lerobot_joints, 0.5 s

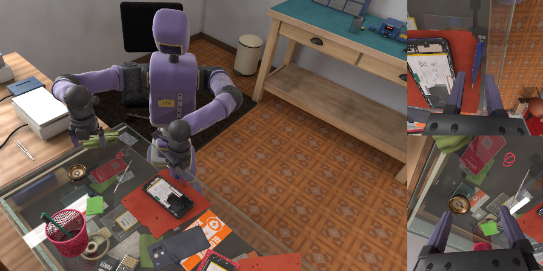R joints 113 56 -78 88 -82 115 -145, 383 -257 107, 0 0 -100, 0 100 0, 68. L joints 118 10 -107 67 114 -86 90, 436 15 40, 0 0 -100, -60 80 0, 28. Torso joints 283. Camera 1036 -11 788, -71 11 -69, 7 99 9
{"right_j1.pos": 112.9, "right_j2.pos": 55.9, "right_j3.pos": -77.6, "right_j4.pos": 87.7, "right_j5.pos": -81.7, "right_j6.pos": 115.3, "right_j7.pos": -145.4, "right_grip.pos": 100, "left_j1.pos": 118.3, "left_j2.pos": 10.4, "left_j3.pos": -106.6, "left_j4.pos": 67.4, "left_j5.pos": 113.7, "left_j6.pos": -86.5, "left_j7.pos": 90.1, "left_grip.pos": 41, "t1.pos": 283.0}

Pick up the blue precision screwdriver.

{"right_j1.pos": 112.9, "right_j2.pos": 55.9, "right_j3.pos": -77.6, "right_j4.pos": 87.7, "right_j5.pos": -81.7, "right_j6.pos": 115.3, "right_j7.pos": -145.4, "right_grip.pos": 100, "left_j1.pos": 118.3, "left_j2.pos": 11.1, "left_j3.pos": -106.7, "left_j4.pos": 68.6, "left_j5.pos": 113.4, "left_j6.pos": -86.1, "left_j7.pos": 90.6, "left_grip.pos": 41, "t1.pos": 283.0}
